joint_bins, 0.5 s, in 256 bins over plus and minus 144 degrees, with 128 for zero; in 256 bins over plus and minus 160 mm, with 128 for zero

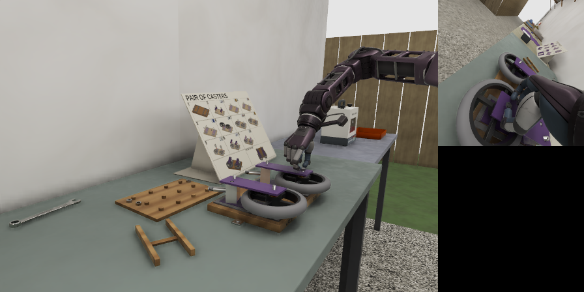R joints 104 48 -125 116 91 -28 -5, 438 -84 78, 0 -1 -100, 37 93 -1, 11, tips 14 23 90, 14 56 92, 6 36 62, -8 34 55, -18 33 49. Torso joints 641. Base. Camera 371 726 307, 34 -92 -21, -94 -35 1

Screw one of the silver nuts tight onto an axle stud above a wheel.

117 123 143 113 154 102 75 34 128 128 128 128 128 128 128 128 128 128 128 128 128 128 128 128 128 128 128
